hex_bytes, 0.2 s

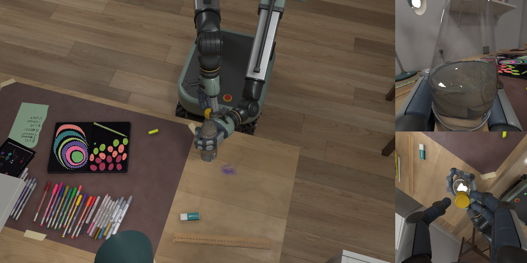R 44 1071 679, 2 97 -25, -31 25 92, 37, tips 0 -28 145, 12 27 147, -12 27 147. L 9 1177 618, -74 -15 -66, -67 20 71, 0, tips 0 2 140, 12 -3 142, -12 -3 142. Camera 1293, 1 87 49, 100 -1 0

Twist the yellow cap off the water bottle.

800800800800800800AB8800800800800800800800800800800800800800800800FFF800800800800800800800800800
